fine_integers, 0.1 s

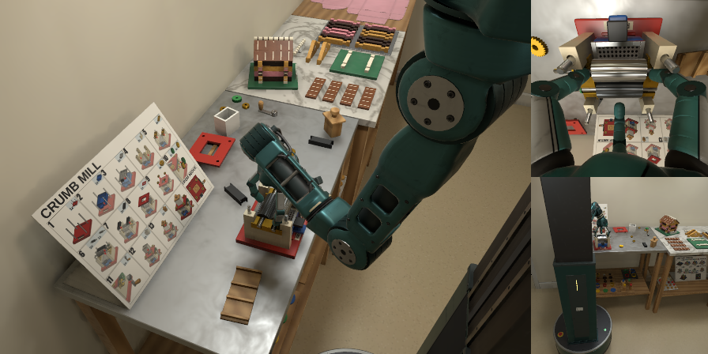R 374 -193 968, 13 1 -99, 46 88 7, 79, tips 0 -57 152, 49 28 153, -26 15 149. Base. Camera 130 437 1700, 28 -67 -69, -92 -38 0
37357,-19289,96800,7271,29300,570,7892,0,-5676,15243,4892,2824,15270,-2601,1502,14897,0,0,0

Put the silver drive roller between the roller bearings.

37324,-19295,96767,7279,29300,582,10223,0,-6496,15236,5092,2924,15270,-4701,2702,15197,16,0,0
